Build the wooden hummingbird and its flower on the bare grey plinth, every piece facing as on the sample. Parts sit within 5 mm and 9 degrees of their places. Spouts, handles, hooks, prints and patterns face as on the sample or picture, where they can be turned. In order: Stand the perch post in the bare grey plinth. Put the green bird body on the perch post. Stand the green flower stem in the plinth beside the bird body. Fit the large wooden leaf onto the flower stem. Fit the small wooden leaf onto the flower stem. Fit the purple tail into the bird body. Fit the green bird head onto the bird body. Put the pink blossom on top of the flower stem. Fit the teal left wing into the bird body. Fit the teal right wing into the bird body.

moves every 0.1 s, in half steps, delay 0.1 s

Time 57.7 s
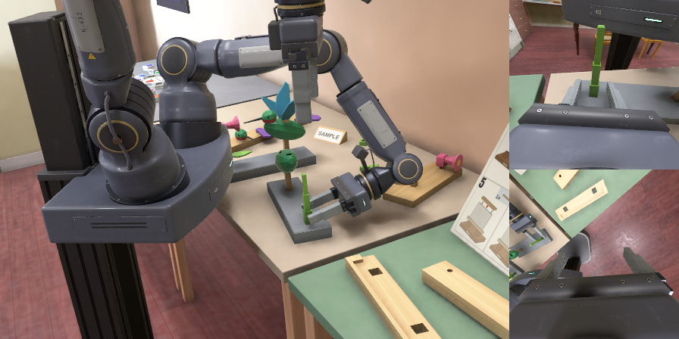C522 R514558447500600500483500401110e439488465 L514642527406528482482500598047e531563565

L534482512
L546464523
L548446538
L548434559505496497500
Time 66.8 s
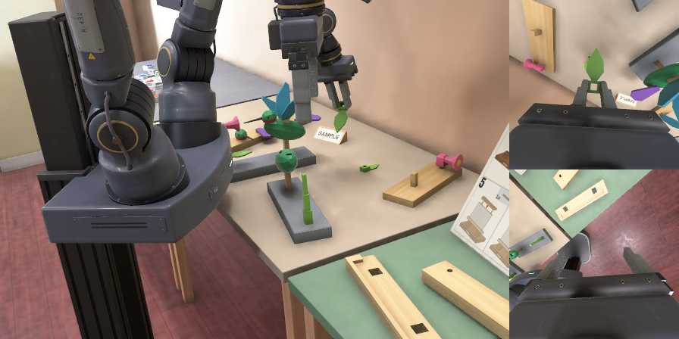C522 R514558447500600500483500401110e439488465 L545607600521597515424507565022e483491575

L474486446520560519500e474498465
L474486446520560521500
L474488444519560523500
L474488444517560523500
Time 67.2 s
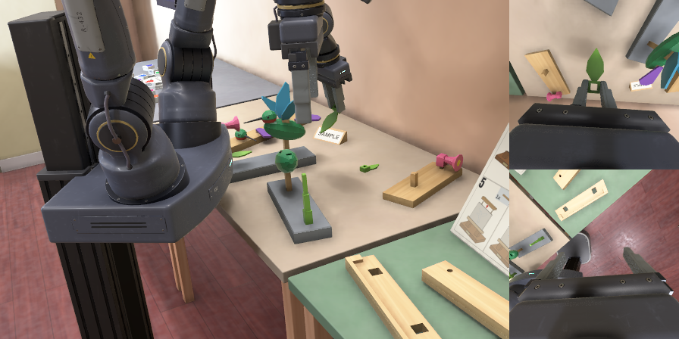C522 R514558447500600500483500401110e439488465 L540604588515597522460486591022e477490569

L474490444517560525500
L474490444515560524500
L473492442514560526500
L473492440514560528500
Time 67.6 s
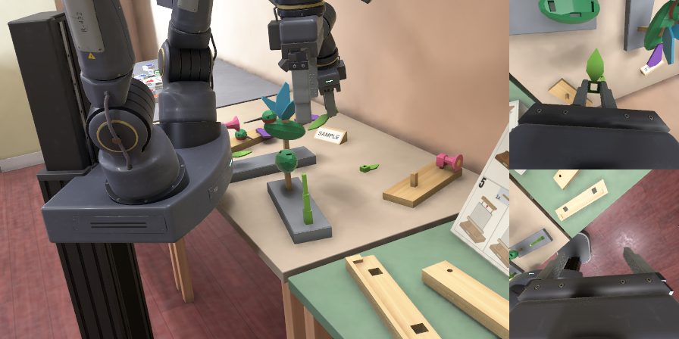C522 R514558447500600500483500401110e439488465 L535602576509596528507471596022e475490566

L471494440513560530500
L471496440511558529500
L470496435511558529500
L469498433511558531500
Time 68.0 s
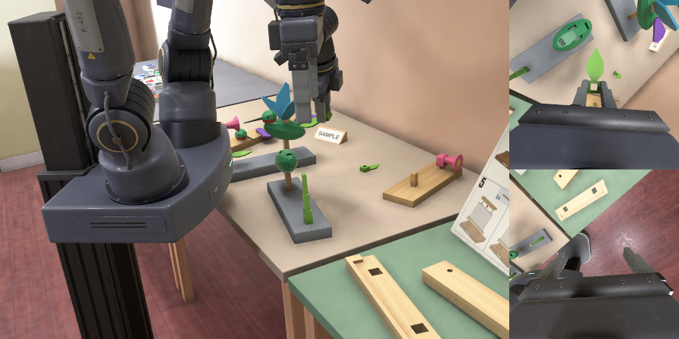C522 R514558447500600500483500401110e439488465 L529601563503594535552469579022e475492563

L469502433509558533500
L468504428506558534500e514520466
L465510422506556534500
L462518417506554534500
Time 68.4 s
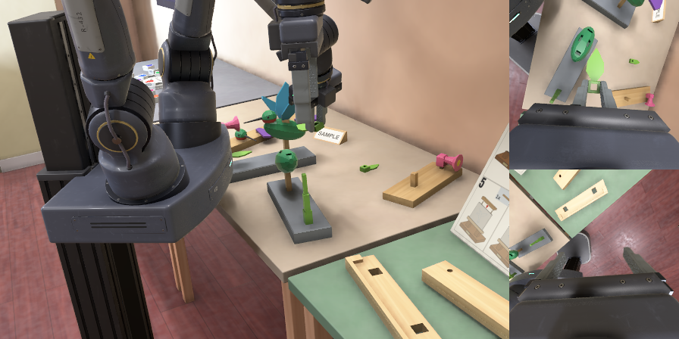C522 R514558447500600500483500401110e439487465 L522602548497591542586481547022e478496555

L466532420505546530500
L468544427503534523500
L477548449501518513500
L485542470499508506500
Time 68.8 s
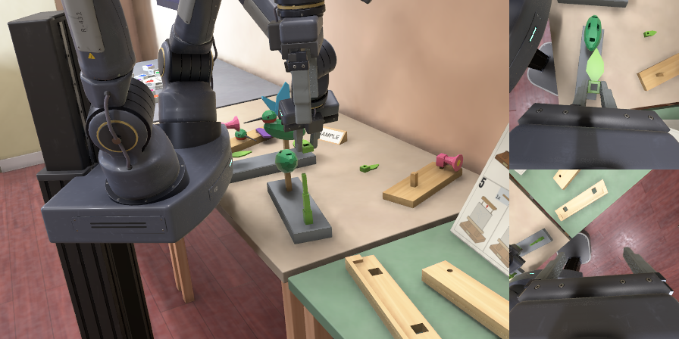C522 R514558446500600500483500401110e439487465 L516609531492588547598499519022e482504545

L494524490
L498508500
hold
hold
